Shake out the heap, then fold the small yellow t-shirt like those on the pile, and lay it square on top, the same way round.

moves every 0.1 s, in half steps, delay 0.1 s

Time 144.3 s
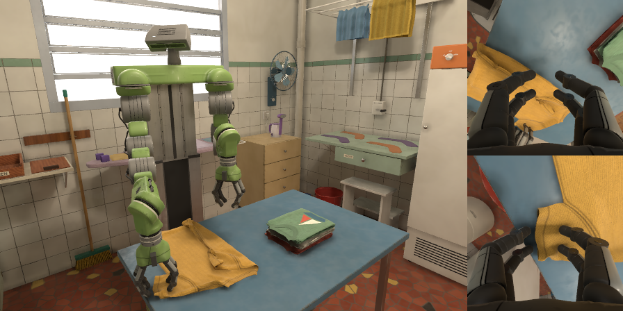C515 R441647429503600501595497531045t518470646i518530646m482530647r482471646e414581501 L492615502500600500595500470030t518523646i518477646m482477646r482523646e485576575

Rr500499500
R500502504t500504500i500495500m500495500r500504500
R502502505
R505500504t500504500m500495500
R507500505t500504500i500495500m500495500r500504500
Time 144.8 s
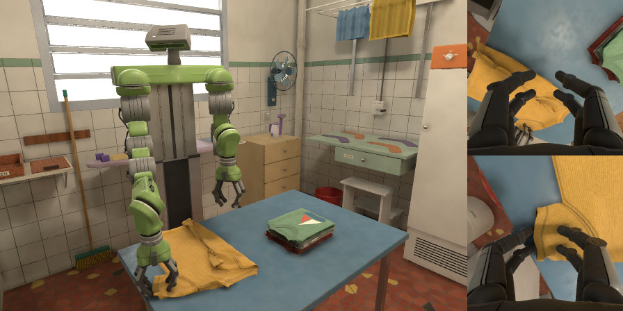C515 R442648429503600501595497531036t518474646i518526646m482525646r482474646e414582502 L492615502500600500595500470030t518523646i518477646m482477646r482523646e485576575

R507500505t500504500i500496500m500495500r500504500
R507500505t500504500i500496500m500495500r500504500
R507500505t500504500i500496500m500496500r500504500
R507500505t500504500i500496500m500496500r500504500
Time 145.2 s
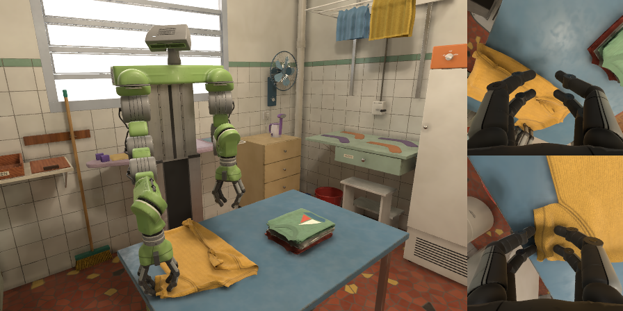C515 R443648430503600501595497531027t518478646i518521646m482520646r482478646e415581502 L492615502500600500595500470030t518523646i518477646m482477646r482523646e485576575

R505500504t500504500i500496500m500496500r500504500
R505500504t500504501i500496501m500496501r500504501
R507500505t500504501m500496501r500504501e503506499
R507500505t500504500i500496500m500496500r500504500
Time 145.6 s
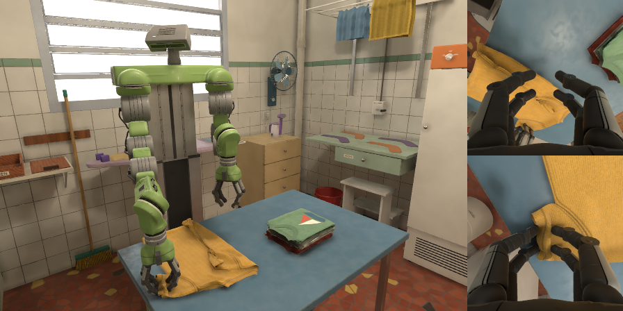C515 R444647430503600501595497531016t518484647i518515647m482515647r482482647e415582502 L492615502500600500595500470030t518523646i518477646m482477646r482523646e485576575

R507502505t500506500i500495500m500495500r500506500
R505502504t500506500i500495500m500495500r500506500
R503500503t500505500r500505500
Rt500505500i500496501m500496501r500506500
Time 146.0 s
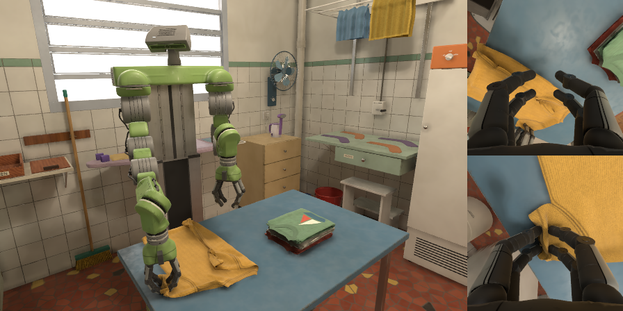C515 R445647430503600501595497531005t518490647i518511646m482510646r482488647e416582502 L492615502500600500595500470030t518523646i518477646m482477646r482523646e485576575

Rt500506499i500495500m500496500r500506499
Rt500506500i500495500m500495500r500506500
Rt500506499i500494499m500494499r500506499
Rt500503499i500498499r500507499
Rt500502499m500498499r500508499
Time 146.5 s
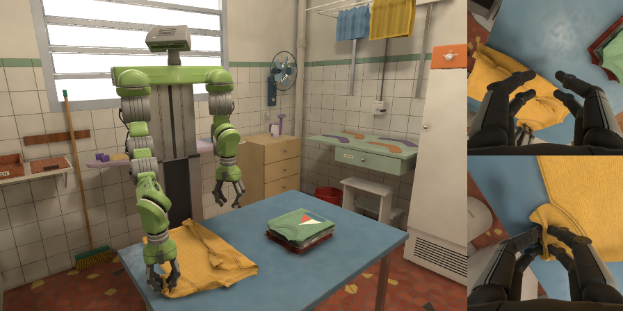C515 R445647430503600501595496531002t518492648i518510648m482509648r482491648e416582502 L492615502500600500595500470030t518523646i518477646m482477646r482523646e485576575

Rt500509496i500489495m500489495r500511495
Rt500521489i500472485m500473485r500527484
R502498505500498500500t500530481i500459473m500460472r500540471 L503500508500496500500
R504486506500496500500t500533478i500456467m500456467r500543466 L506504520500492500500
R507472510499494502500i500456468r500543467 L512506536500486500500
R512458512498492504500m500457468 L517508547500480500500
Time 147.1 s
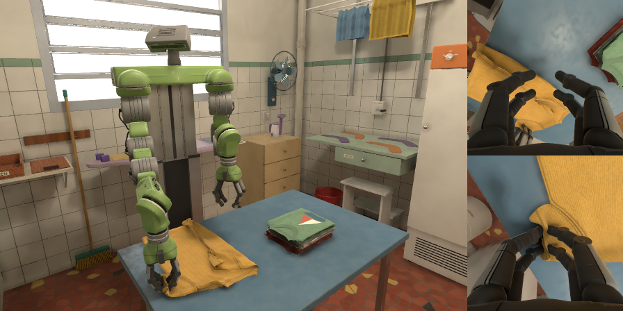C515 R446646431503600501594497533000t518494647i518510647m482508647r482492647e416582503 L493616504500600500596500473030t518523646i518477646m482477646r482523646e485577579

R515450515498490504500 L520510553500476500500
R519450517499490502500 L521510555500476500500
R522454520499488502500 L520512555500476500500
R525456522498488504500 L520512553500476500500
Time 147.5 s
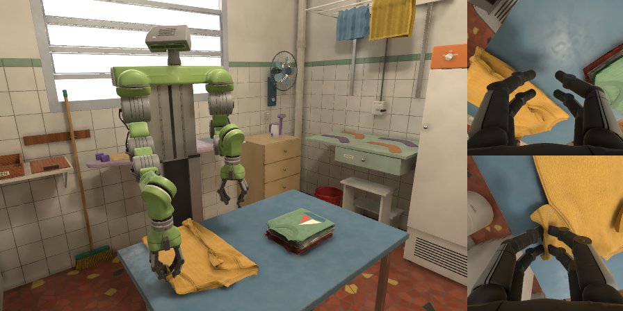C515 R449636434501600500592499539000t518494647i518510647m482508647r482492647e418579505 L497617515500600499599500489030t518523646i518477646m482477646r482523646e484579589

R532458527498486505500 L520512553501476498500
R537460530497484507500 L520512553503478499500
R544462535496482509500 L517510547502480501500
R547468538496482509500 L514508537500484500500
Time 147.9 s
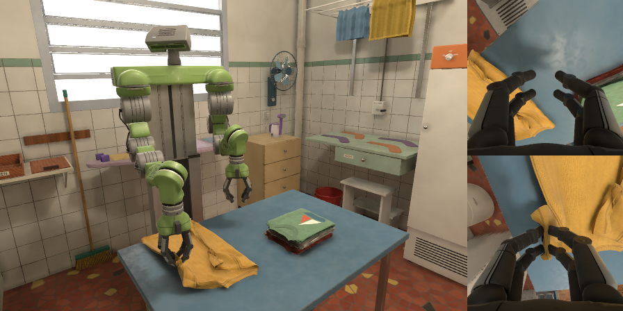C515 R456628439497600498587504549000t518494647i518510647m482508647r482492647e422576508 L501620525500600500600500506030t518523646i518477646m482477646r482523646e483580598

R548474539496482509500 L508504526500490500500
R548482539494482508500 L503502512
R548490539493482510500
R548498539495484511500
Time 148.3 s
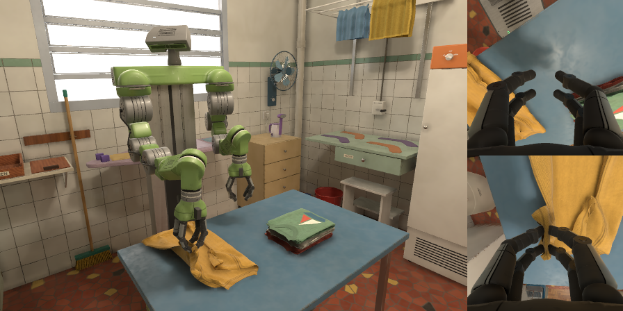C515 R466623447491599493580512559000t518494647i518510647m482508647r482492647e427575513 L503621529500600500599500512030t518523646i518477646m482477646r482523646e482581600

R547506536497484512500
R546514535498482510500
R542520534495482511500
R536522531495482511500
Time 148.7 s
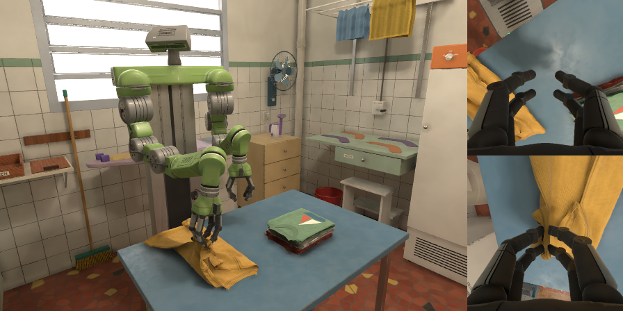C515 R475625454484598489571519568000t518494647i518510647m482508647r482492647e433576516 L503621529500600500599500512030t518523646i518477646m482477646r482523646e483581600

R531524529495484511500
R526526525494486508500
R522528519493488506500
R517528516493488506500
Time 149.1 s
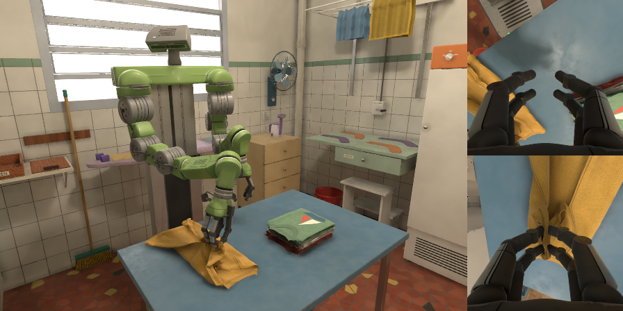C515 R482631459478596483561527574000t518494647i518510647m482508647r482492648e437579520 L503621529500600500599500512030t518523646i518477646m482477646r482523646e483581600

R514528513490488507500
R512528512490488507500
R509526510493490506500
R506520507494492504500
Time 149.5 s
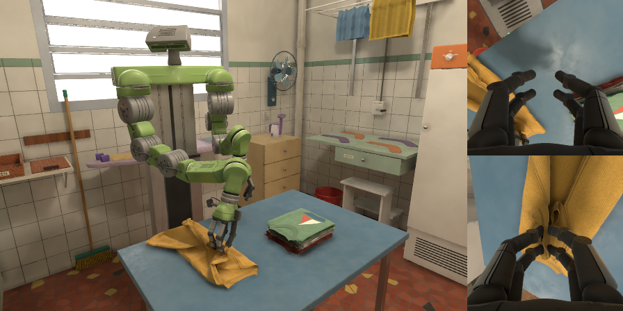C515 R485637461475594475553535577000t518494647i518509647m482508647r482492648e439582523 L503621529500600500599500512030t518523646i518477646m482477646r482523646e483581600

R502512505
hold
hold
hold
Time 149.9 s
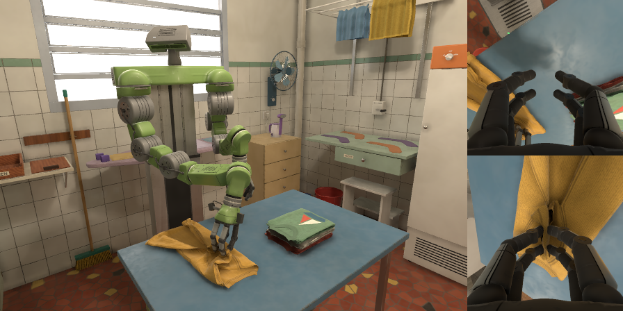C515 R486639462475593473551537578000t518494647i518509647m482508647r482492648e439583524 L503621529500600500599500512030t518523646i518477646m482477646r482523646e483581600

hold
hold
R498498499 L497500501
R496498498
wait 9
R495500498500502500500
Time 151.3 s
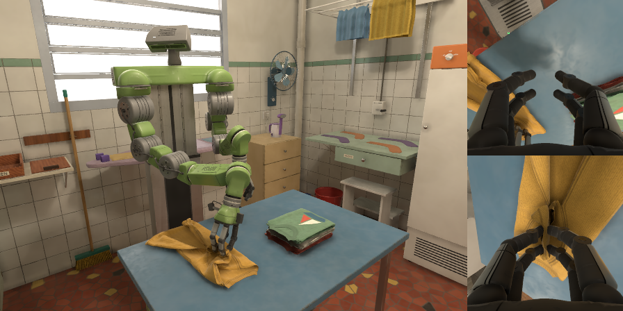C515 R485639461475593473551537578000t518494647i518509647m482508647r482492648e438583524 L503621529500600500599500512030t518523646i518477646m482477646r482523646e483581600

R487502494498504499500
R484504491498504499500
R484504491498504499500
R484502491498504499500
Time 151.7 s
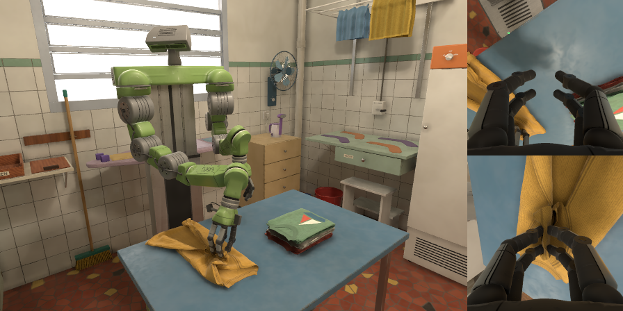C515 R483640459474593473553537576000t518494647i518509647m482508647r482492648e437584523 L503621529500600500599500512030t518523646i518477646m482477646r482523646e483581600

R485502494498504499500
R491502496
hold
hold
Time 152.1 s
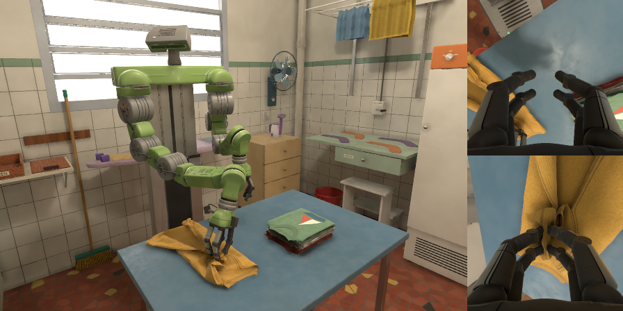C515 R481640458474593473555537575000t518494647i518509647m482508647r482492648e436584523 L503621529500600500599500512030t518523646i518477646m482477646r482523646e483581600

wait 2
R497498501501500498500t500530480i500458470m500459470r500541469
R497496501504500495500t500517488i500473483m500474483r500527482
R499494502505500493500t500495497i500499496m500500496r500500495
R499494502505500493500t500482500i500515500m500516500r500484499
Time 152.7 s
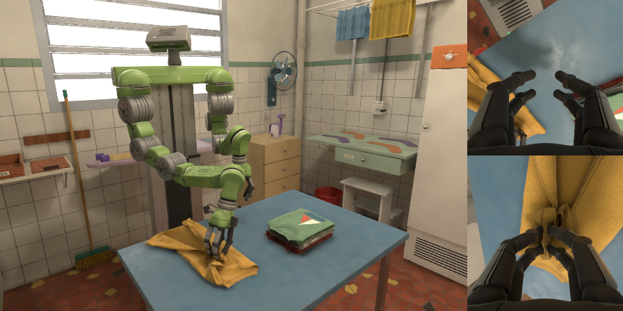C515 R481640458477594475556534576001t518492646i518509646m482508646r482491646e436584522 L503621529500600500599500512030t518523646i518477646m482477646r482523646e483581600

R499496502507500494500t500481501i500518501m500519501r500482500
R499496502507500494500t500484501i500518502m500520502r500481501
R500496500507500494500t500495500i500508501m500508501r500492501
Ri500502500r500498500
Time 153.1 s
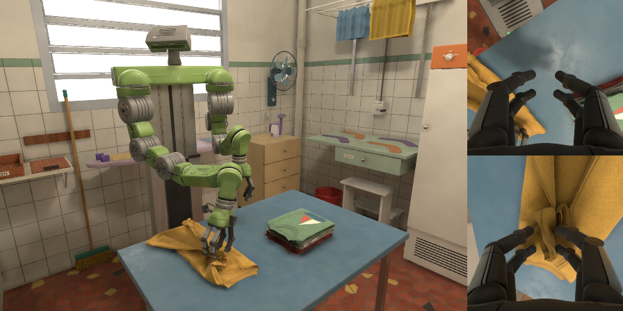C515 R482640459480596479557528577037t518473647i518526647m482527647r482473646e435583521 L503621529500600500599500512030t518523646i518477646m482477646r482523646e482581600

Ri500499500m500498500r500502500
Rt500501500
Rr500501500
hold
R499498502501500498500
R504498506504500495500
R510500511508500492500
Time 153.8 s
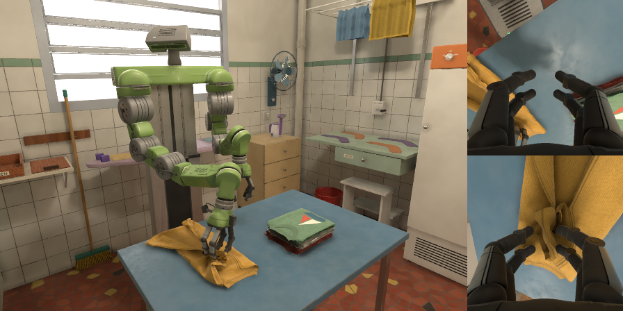C515 R482639459482596480557527577035t518475647i518525647m482525647r482475646e435583521 L503621529500600500599500512030t518523646i518477646m482477646r482523646e483581600

R516500514512500488500
R517500516515500485500
R515494515517500486500
R511488516515500485500
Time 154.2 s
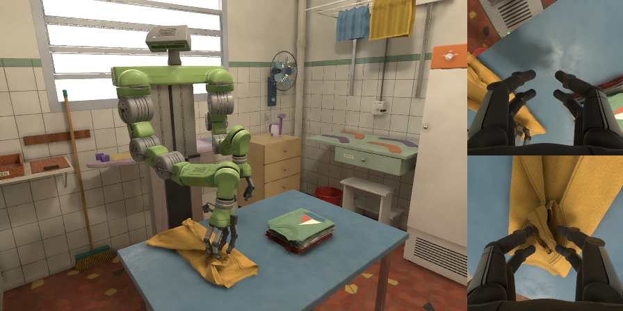C515 R485640462490599489559515579035t518475647i518525647m482525647r482475646e434582520 L503621529500600500599500512030t518523646i518477646m482477646r482523646e483581600

R502476514512498488500
R495468515508496492500
R488460512507496494500
R484456511507496494500
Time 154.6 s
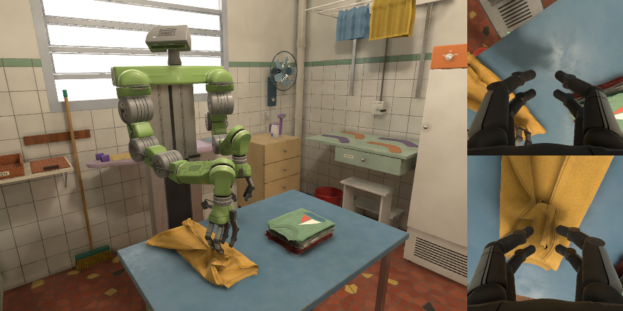C515 R486635465497600497559504581035t518475647i518525647m482525647r482475646e432580520 L503621529500600500599500512030t518523646i518477646m482477646r482523646e482581600

R485460509
R489470506503498497500
R492484503
R495494502
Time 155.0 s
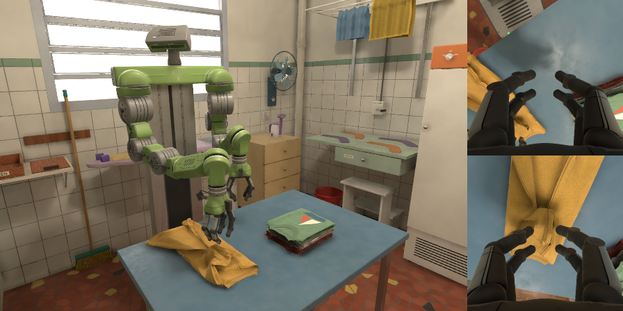C515 R484627466500600500557500582035t518475647i518525647m482525647r482475646e430578520 L503621529500600500599500512030t518523646i518477646m482477646r482523646e482581600

hold
hold
hold
Re509534491 Le501522492
hold
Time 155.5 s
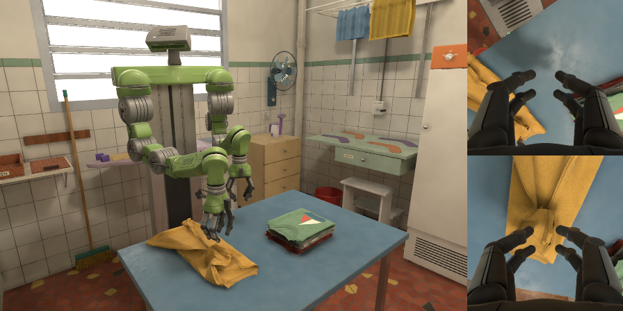C515 R484627466500600500557500582035t518475647i518525647m482525647r482475646e430578520 L503621529500600500599500512030t518523646i518477646m482477646r482523646e483582600

Re511546490
hold
R499498502
hold
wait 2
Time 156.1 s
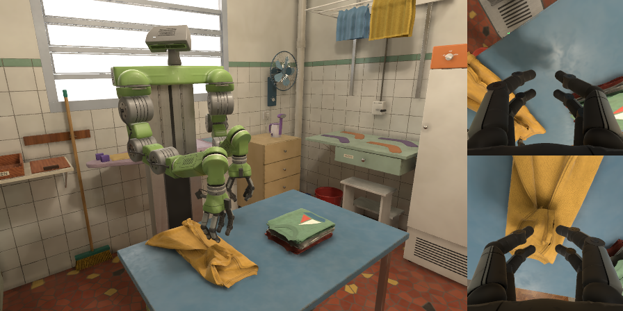C515 R484627466500600500557500582035t518475647i518525647m482525647r482475646e430578520 L503621529500600500599500512030t518523646i518477646m482477646r482523646e483583599

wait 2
R481502509500498500500t500497500i500503500m500503500r500497500
R460504515500496500500
R440508522500494500500
R430508526500492500500
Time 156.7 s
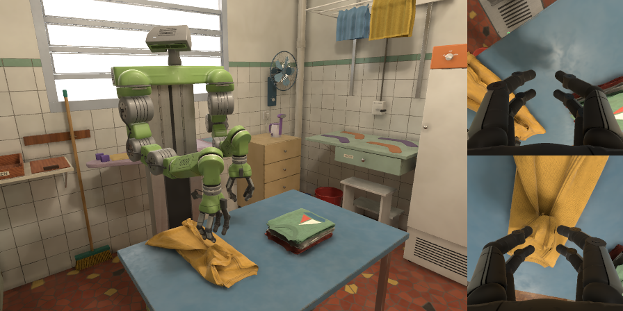C515 R475629469500600500554500584040t518472647i518528647m482528647r482472646e425580524 L503621529500600500599500512030t518523646i518477646m482477646r482523646e483583599

R424510528502490501500
R424510528502490501500
R426512529500492500500
R426512529499492502500
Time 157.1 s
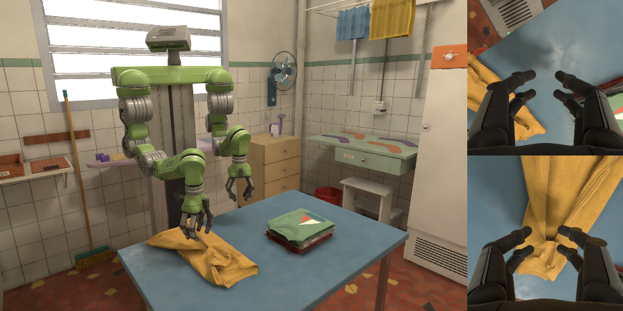C515 R460631475501600500549500587041t518472647i518528647m482528647r482472646e413585533 L503621529500600500599500512030t518523646i518477646m482477646r482523646e483583599

R424510528501492503500
R424510528501490503500
R424512528502490501500
R425510526500492500500
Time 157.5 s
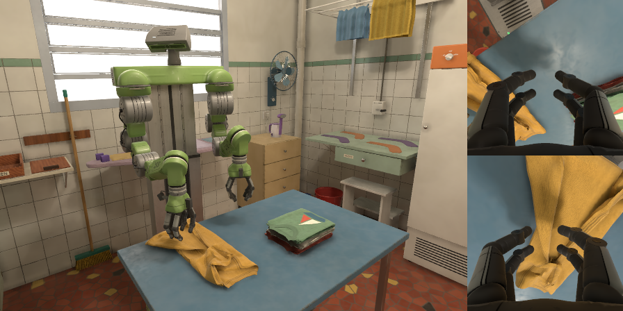C515 R446633480500600500543500590041t518472647i518528647m482528647r482472646e404588542 L503621529500600500599500512030t518523646i518477646m482477646r482523646e483583599

R425510526500492500500
R429510528501492503500
R441510524501492503500
R457506518
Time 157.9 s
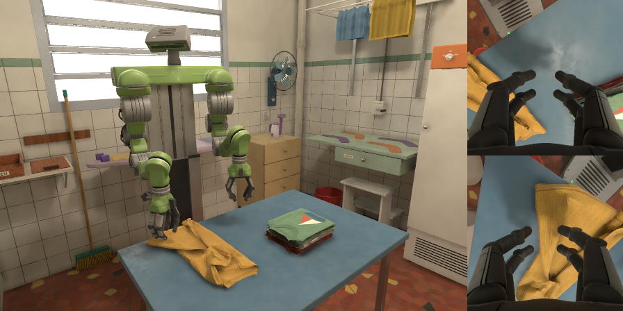C515 R432635485500600500538500592041t518472647i518528647m482528647r482472646e397590551 L503621529500600500599500512030t518523646i518477646m482477646r482523646e483583599

R476504509500498500500
hold
R499500502
hold
hold
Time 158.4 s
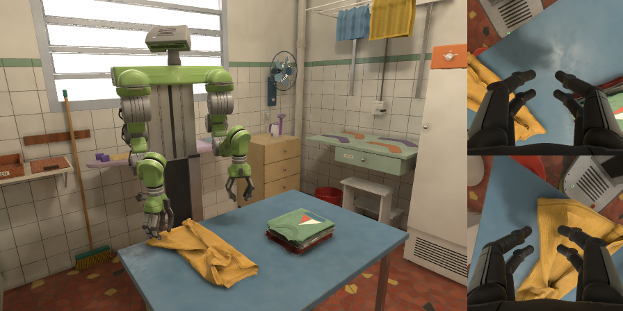C515 R429636486500600500537500593041t518472647i518528647m482528647r482472646e396590553 L503621529500600500599500512030t518523646i518477646m482477646r482523646e483583599

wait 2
R492506503
R485516504503502499500
R478524506504504500500
R476526505503504499500
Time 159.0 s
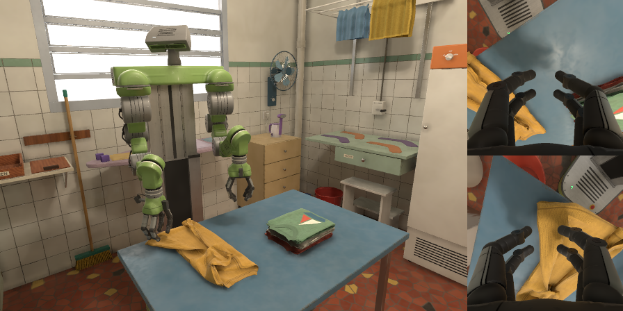C515 R426638486501600502539498592041t518472647i518528647m482528647r482472646e396591554 L503621529500600500599500512030t518523646i518477646m482477646r482523646e483583599

R478528506503504499500
R499498502500500500500
hold
hold
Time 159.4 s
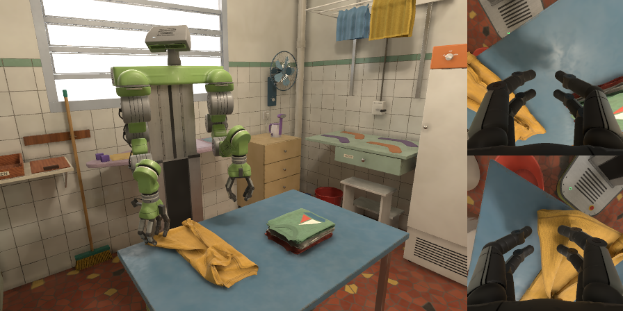C515 R425640486501600502539497592041t518472647i518528647m482528647r482472646e396592555 L503621529500600500599500512030t518523646i518477646m482477646r482523646e483583599

hold
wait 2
Re501508498
hold
hold
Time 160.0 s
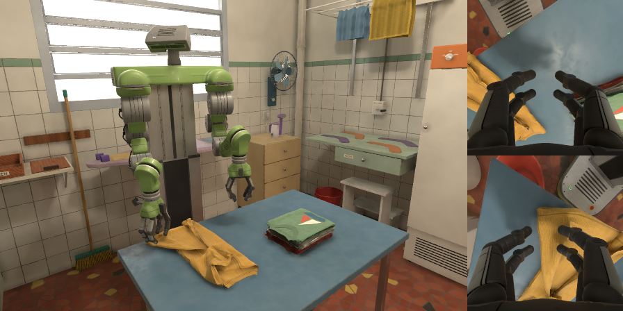C515 R425640486501600502539498592041t518472647i518528647m482528647r482472646e396593555 L503621529500600500599500512030t518523646i518477646m482477646r482523646e483584599

hold
hold
R499500502
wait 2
R502502501
R509512495
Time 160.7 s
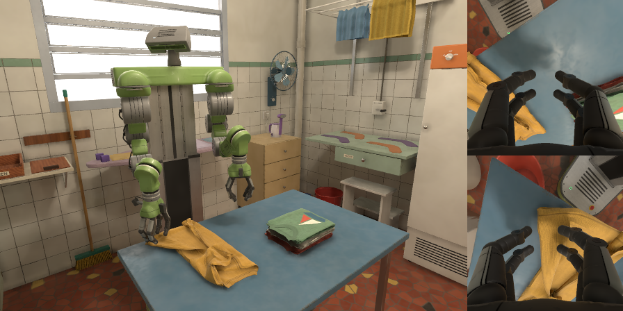C515 R425640486501600502539497592041t518472647i518528647m482528647r482472646e396593555 L503621529500600500599500512030t518523646i518477646m482477646r482523646e483584599

R515524491501502498500
R512528492
R503528497
R500522500
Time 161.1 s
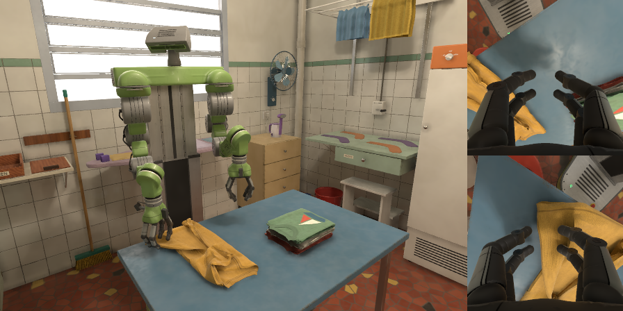C515 R427646485501600503540497592041t518472647i518528647m482528647r482472646e396595553 L503621529500600500599500512030t518523646i518477646m482477646r482523646e483584599

R499516502
R498508504
hold
hold
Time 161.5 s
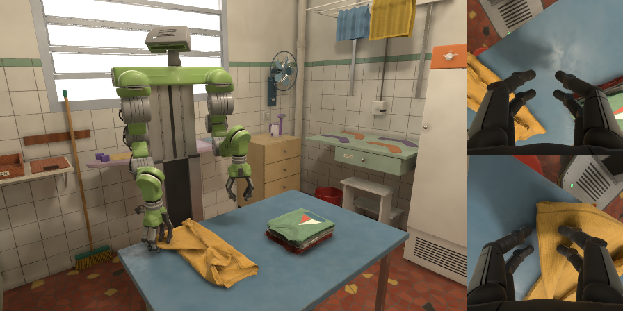C515 R427647485502600503540497592040t518472647i518528647m482527646r482472646e396596553 L503621529500600500599500512030t518523646i518477646m482477646r482523646e483584599

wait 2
Rt500505500i500495500m500496501r500505500
hold
R501502503t500505500
Rt500505500i500495500m500495500r500504500
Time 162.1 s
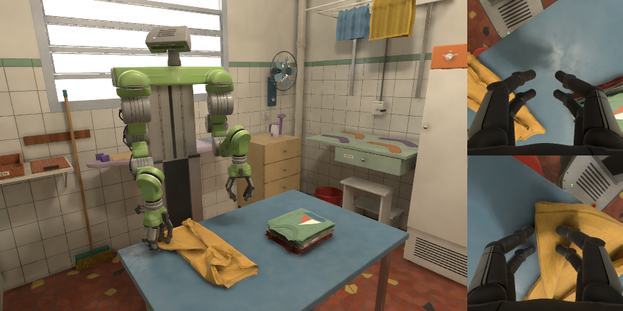C515 R427647485502600503540497592032t518477647i518524646m482525647r482476646e396596553 L503621529500600500599500512030t518523646i518477646m482477646r482523646e483584599

R499504502t500505500i500495500m500495500r500504500
Rt500505500i500495500m500495500r500504500
Rt500505500i500495500m500495500r500504500
Rt500505500i500495500m500496500r500504500
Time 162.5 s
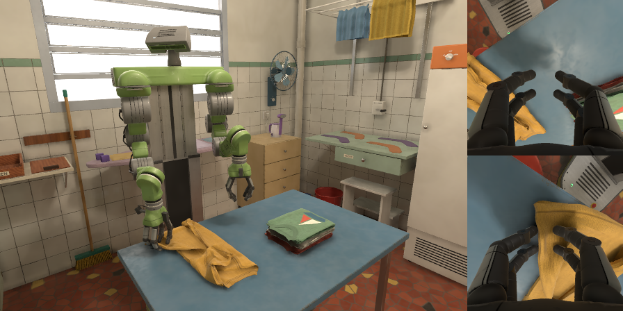C515 R428647485502600503540497592021t518483647i518519646m482520646r482480646e396596553 L503621529500600500599500512030t518523646i518477646m482477646r482523646e483584599

Rt500505500i500495500m500496500r500504500
Rt500505500i500495500m500496500r500504500
Rt500505500i500496500r500504500
Rt500505500i500496500m500497501r500504500
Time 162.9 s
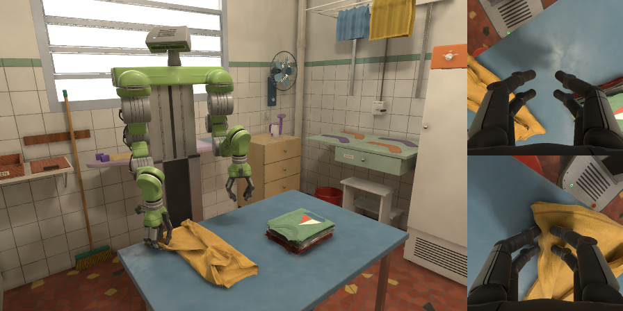C515 R428647485502600503540497592009t518489647i518514646m482516646r482485646e396596553 L503621529500600500599500512030t518523646i518477646m482477646r482523646e483584599

Rt500505500i500496500m500497501r500504500
Rt500505500i500496500m500497500r500504500
Rt500505500i500496500m500496500r500505500
Rt500505500i500495500m500496500r500505500
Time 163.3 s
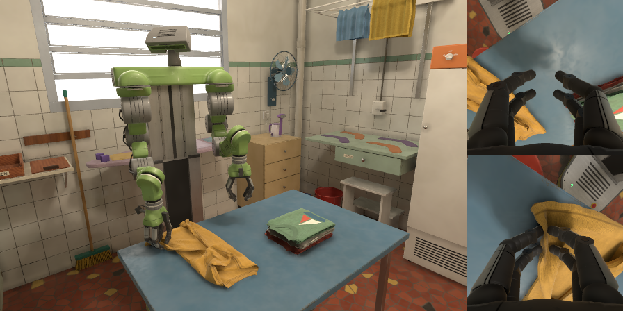C515 R427647485502600503540497592002t518493647i518511647m482512646r482490647e396596553 L503621529500600500599500512030t518523646i518477646m482477646r482523646e483584599

Rt500506499i500498500r500505500
Rt500502499i500499499m500496500r500505500
Ri500499499m500496500r500505500
Rm500495500r500505500
Ri500499500m500495500r500506499
